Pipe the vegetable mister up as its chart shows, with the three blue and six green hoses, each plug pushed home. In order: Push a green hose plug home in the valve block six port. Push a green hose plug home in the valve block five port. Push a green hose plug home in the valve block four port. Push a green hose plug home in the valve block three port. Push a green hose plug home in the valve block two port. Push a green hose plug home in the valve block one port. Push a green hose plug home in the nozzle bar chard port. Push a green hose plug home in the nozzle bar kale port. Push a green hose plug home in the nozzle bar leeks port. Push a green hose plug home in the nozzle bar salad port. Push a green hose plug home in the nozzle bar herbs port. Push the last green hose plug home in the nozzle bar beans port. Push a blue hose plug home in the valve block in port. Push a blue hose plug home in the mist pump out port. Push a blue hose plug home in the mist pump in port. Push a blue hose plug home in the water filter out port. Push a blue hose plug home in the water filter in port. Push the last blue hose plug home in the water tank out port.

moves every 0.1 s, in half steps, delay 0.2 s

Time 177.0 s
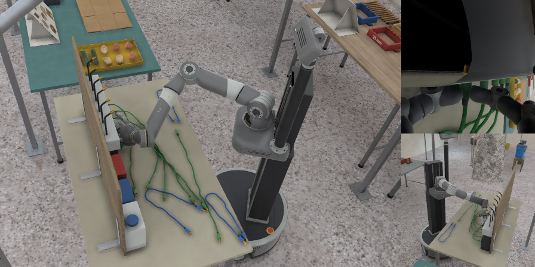C547 R419900609437552557480417552007t500481658i530595676m500511661r470595677e511818643

R499498498498498501500t500497500m500503500
R500502503498490507500t500496500m500504500
R499504506496484511500t500494500i500508496m500509499r500509496
R500504507494480512500t500496500i500516491m500507499r500517491
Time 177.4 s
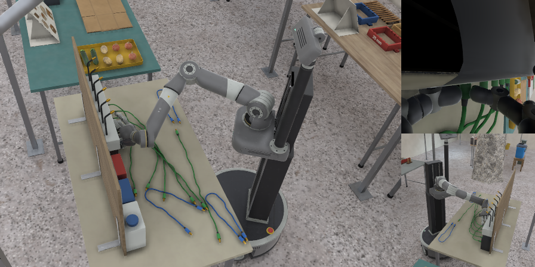C547 R419900609436552557480417553009t500480658i530595676m500512661r470595677e511818644

R501504504495478514500t500500501i500517490m500504499r500521487
R502504506495478514500t500503500i500516490r500517488e522504546
R502502506495478514500i500512492r500513490
R501502504496486508500i500510493r500508493
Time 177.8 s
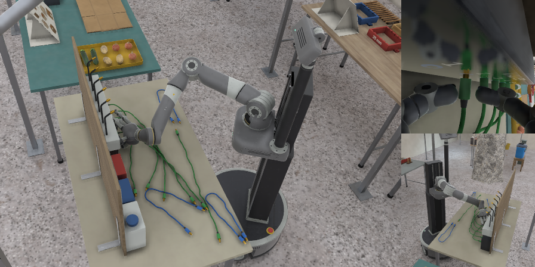C547 R419900610424547545480417552021t500475658i530608669m500520660r470610669e514818652

Ri500507494r500505496
Ri500504496r500503497
Rt500499500i500503497m500496500r500503497
Rm500495500
